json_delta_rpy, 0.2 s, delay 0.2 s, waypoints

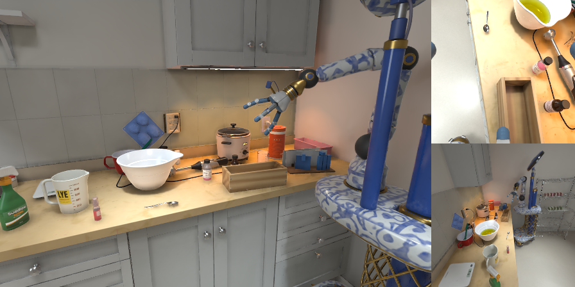R 269 413 347, 31 72 -63, 84 -51 -17, 142, tips 0 -82 147, 71 41 147, -71 41 147. Base. Camera -538 938 497, 89 -38 -25, -39 -92 -1

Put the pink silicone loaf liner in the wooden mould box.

{"arm": {"position": {"x": 95.4, "y": 8.3, "z": -35.7}, "rotation": {"roll": -3.9, "pitch": -2.4, "yaw": -1.9}}, "base": {"forward": -0.1, "left": -0.4, "turn_left": 0.0}}
